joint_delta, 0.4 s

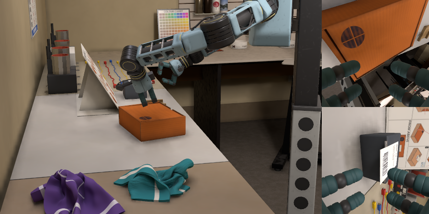R joints 37 61 -69 80 -33 4 100, 602 -319 87, 79 36 -50, 46 21 86, 29, tips 19 -22 109, 19 22 109, -19 23 109, -19 -22 109. L joints 55 68 -71 77 -58 78 -68, 454 331 150, -9 -63 -77, 45 -72 54, 36, tips 19 26 110, 19 -26 111, -19 -26 111, -19 26 111. Torso joints 807. Base. Camera -50 1961 575, 26 -93 -26, -96 -27 -2

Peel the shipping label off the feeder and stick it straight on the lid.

R527428494406494524490501t500500500i500500500m500500500 L500498500497500501499501t500501500i500499500m500500500r500500500 B500500500
